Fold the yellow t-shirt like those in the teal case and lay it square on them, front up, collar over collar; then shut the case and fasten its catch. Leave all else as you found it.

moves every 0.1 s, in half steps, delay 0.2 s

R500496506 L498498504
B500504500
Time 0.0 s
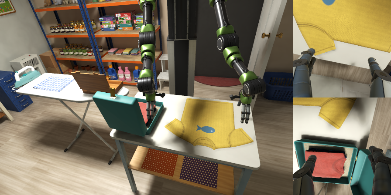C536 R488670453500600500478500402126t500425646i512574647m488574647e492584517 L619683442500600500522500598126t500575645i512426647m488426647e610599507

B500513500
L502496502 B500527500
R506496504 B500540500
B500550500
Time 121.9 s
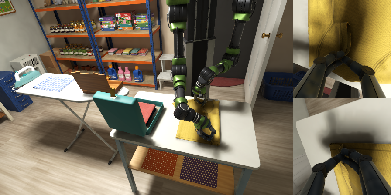C536 R567702416543589484417546532000t500497645i512505646m488505646e539643515 L576702494522597492405523521000t500506644i512497647m488496647e643651555

hold
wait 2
R498500504
R494500504
R490500507
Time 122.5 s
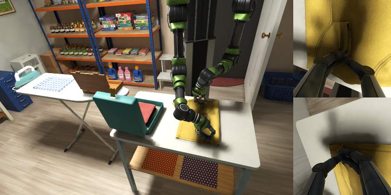C536 R567702416543589484417546532000t500497645i512505646m488505646e539643515 L576703494522597492405523522000t500506644i512497647m488496647e643651555

R490498507
hold
hold
R500498502
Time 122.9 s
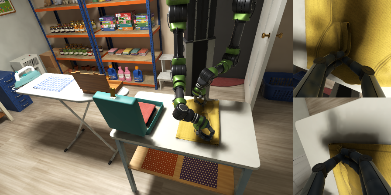C536 R565703416543589484417546532000t500497645i512505646m488505646e539643515 L576703494522597492405523522000t500506644i512497647m488496647e643651555

R500498502
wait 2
Rt500525483i500480489m500481490 Lt500476485i500521488m500522488
Rt500505494i500497496m500498497 L500498502t500494495i500502496m500504496
R500496502t500481500i500517500m500517500 Lt500516500i500481499m500485499
Rt500478501i500518501m500518501 Lt500522501i500474500m500475499
Rt500470502i500526501m500525501 Lt500527502i500472501m500472500
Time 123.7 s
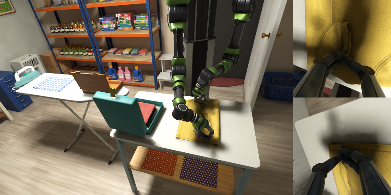C536 R565703417543589484417546532000t500496644i512506646m488506645e539643515 L576703494522597492405523522000t500507644i512495646m488495646e643651555

Rt500483501i500515501m500515501 Lt500515502i500485501m500484501
Rt500492500i500508500m500508500 Lt500506500i500495500
Ri500501500
Rt500501500 Lm500501500
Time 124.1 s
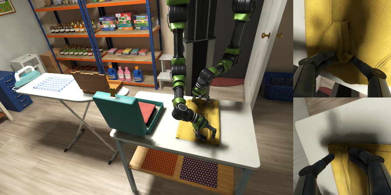C536 R565702417543589484417546532044t500468646i512530647m488529646e539643515 L576703494522597492405523522045t500531646i512469647m488470646e643651555

L500498502
R500496504
L498498504
R498496504500500502500 L498498504500500502500
R498496502503500508500 L498498504500498504500
R498496502505500514500 L498498502501498508500
R500496502505500518500 L498498502503500508500
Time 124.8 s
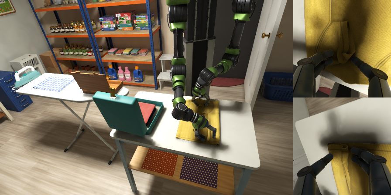C536 R564702417542589484417545532044t500469646i512530647m488530646e539644515 L576703495521597492405523522044t500531645i512470647m488470647e643651555

R498496504508500519500 L496498504503500510500
R496496504508500519500 L496498504503500510500
R496496504508498519500 L494498504503500510500
R494496504506498520500 L494498504503500508500
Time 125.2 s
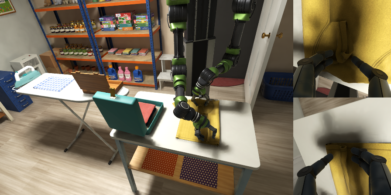C536 R564702417533593487413536533044t500469646i512530647m488530646e540643515 L575703495517598494404518521044t500531645i512470647m488470647e643651556

R492496505505500518500 L492498505503500508500
R490498505505500518500 L492498507503500508500
R490498507507500517500 L488498507503500508500
R488498507505500518500 L487498509503500508500
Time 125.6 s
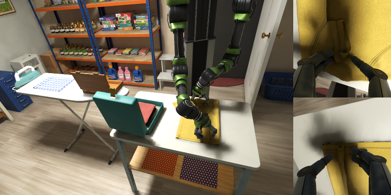C536 R562702418523597491409525534044t500469646i512530647m488530646e541643514 L573703495512599495403513521044t500531645i512470647m488470647e644652556

R487498507505500518500 L485498507503500508500
R483500507505500518500 L483498509503500508500
R483500509507500517500 L481498510503500508500
R483498509507500517500 L481500510502500506500
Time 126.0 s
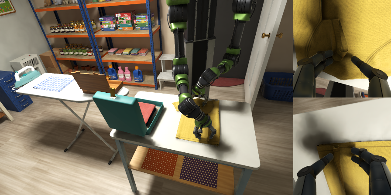C536 R560702419514599494407515535044t500469646i512530647m488530646e542643514 L571703496508600497403508522044t500531645i512470647m488470647e644652556

R483498509507500517500 L481500510502500506500
R483498509505500518500 L483498509502500506500
R483496507505500514500 L483496509502500506500
R485494509 L483492507
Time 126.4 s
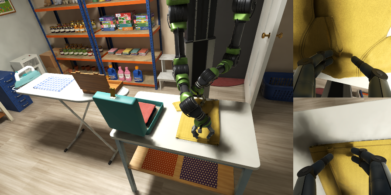C536 R556702420504600499406504535044t500469646i512530647m488530646e543643513 L567703498504600499403504522044t500531645i512470647m488470647e643651555

R485488509 L483486507
R483480509500500502500 L483478507
R483472507 L485470509
R483464507 L485464509
